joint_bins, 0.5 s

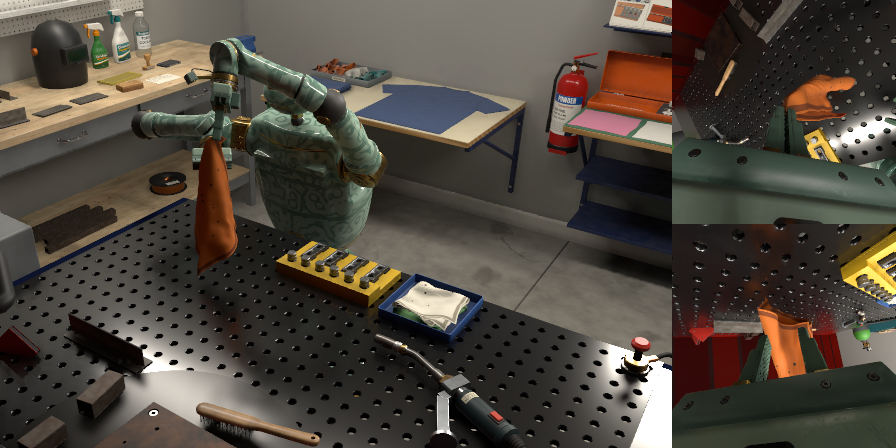R joints 120 44 -76 136 -133 80 33, 485 -43 190, 59 54 -60, -70 72 -4, 36. L joints 158 5 -98 56 151 -133 43, 582 78 403, 51 21 -84, -64 -56 -53, 3. Torso joints 173. Base. Camera 1786 1235 1026, -74 -49 -47, -56 83 1

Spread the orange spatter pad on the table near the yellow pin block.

152 73 113 115 87 174 181 83 134 120 108 119 144 118 155 0 128 128 128 128
